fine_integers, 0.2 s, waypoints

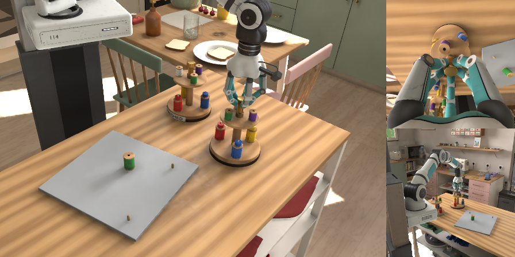R 639 355 186, 0 0 -100, -63 -77 0, 24, tips 0 -21 146, 19 -7 147, 12 16 146, -11 16 147, -19 -6 147. Base. Camera 1370 -234 754, -69 41 -59, 48 88 5
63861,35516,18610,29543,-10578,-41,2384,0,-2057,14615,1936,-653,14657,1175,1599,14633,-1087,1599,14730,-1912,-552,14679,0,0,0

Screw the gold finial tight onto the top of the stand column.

63860,35552,18677,28969,-12118,75,1024,0,-1332,14275,696,-199,13992,418,730,14075,-359,395,14047,-639,-281,14037,-47,-58,-2
